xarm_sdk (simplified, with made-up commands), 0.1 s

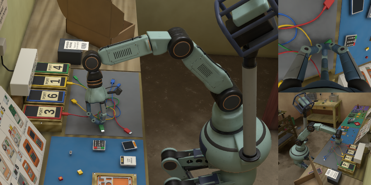R 538 177 32, -18 33 -93, 52 83 20, 0, tips 0 -8 146, 6 4 145, -9 5 147. Base. Camera 556 1529 1227, -9 -79 -61, -99 5 9
arm.set_servo_cartesian([537.6, 176.5, 31.9, 167.9, -18.9, 152.0])
arm.set_gripper_position(2)
arm.move_thumb(0.0, -7.6, 146.4)
arm.move_index(5.8, 3.8, 145.2)
arm.move_middle(-8.5, 5.2, 146.9)
base.move(0.0, 0.0, 0.0)

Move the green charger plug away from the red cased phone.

arm.set_servo_cartesian([537.6, 176.4, 27.2, 167.9, -18.9, 152.0])
arm.set_gripper_position(0)
arm.move_thumb(0.0, -1.7, 143.4)
arm.move_index(1.3, 0.5, 142.2)
arm.move_middle(-1.0, 0.0, 142.5)
base.move(0.1, 0.0, 0.0)
